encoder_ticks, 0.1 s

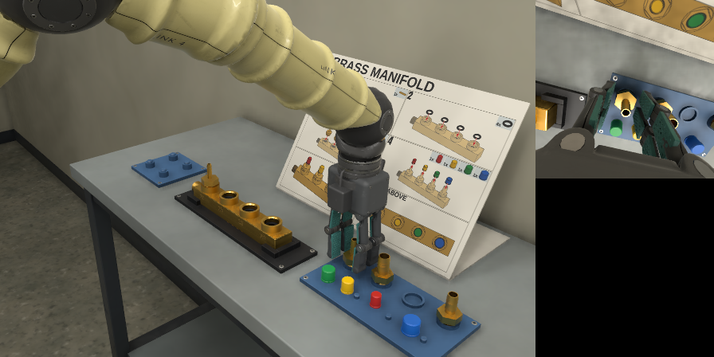R joints 149 42 3 95 -46 -56 9, 723 -551 38, 2 0 -100, -4 -100 0, 42. Torso joints 527. Camera 126 -1006 537, 60 66 -45, 74 -67 0
3743,2530,2081,3128,1524,1405,2153,42,527

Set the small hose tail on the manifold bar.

3744,2530,2081,3127,1524,1404,2152,20,527
